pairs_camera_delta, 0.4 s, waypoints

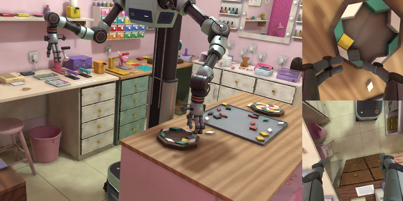R -597 -261 1768, -8 94 33, 62 31 -72, 126, tips 0 -75 146, 12 74 147, -12 74 147. L 195 143 1352, -8 94 33, -27 -34 90, 40, tips 0 30 129, 12 -28 130, -12 -28 130. Base. Camera 629, 8 -94 -33

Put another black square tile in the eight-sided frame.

R: position x=+1 y=+0 z=+0 rotation rx=+0.0 ry=+0.0 rz=+0.1 | L: position x=+1 y=+0 z=+0 rotation rx=+0.0 ry=+0.0 rz=+0.1 grip=+1 thumb thumb_x=+0 thumb_y=+0 thumb_z=+0 index index_x=+0 index_y=-1 index_z=+1 middle middle_x=+0 middle_y=-1 middle_z=+1 | base forward=-15 left=+0 turn_left=+6.2
